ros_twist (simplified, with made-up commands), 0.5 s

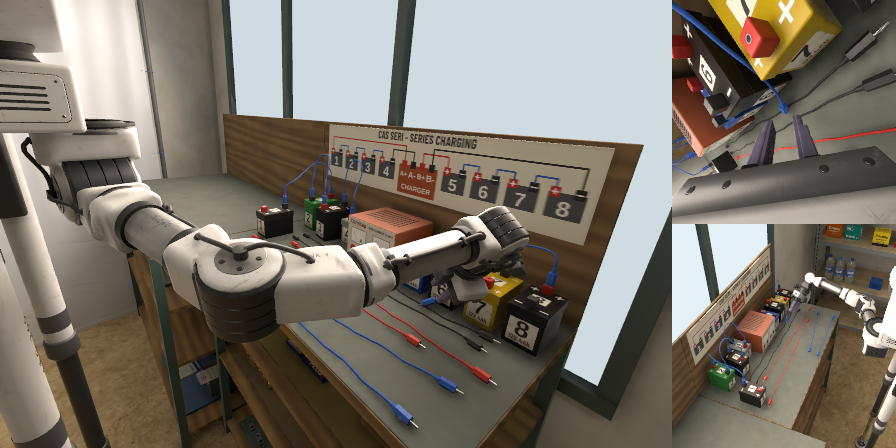R 762 -332 74, 31 51 -80, -36 -72 -60, 25. Base. Camera 236 -636 410, 59 74 -33, 79 -61 4

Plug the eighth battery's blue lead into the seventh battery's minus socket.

twist: {linear: {x: 0.030, y: 0.053, z: -0.083}, angular: {x: -0.01, y: 0.01, z: 0.02}}
gripper: {position: 0.025}
cmd_vel: {linear: {x: 0.000, y: 0.000}, angular: {z: 0.000}}
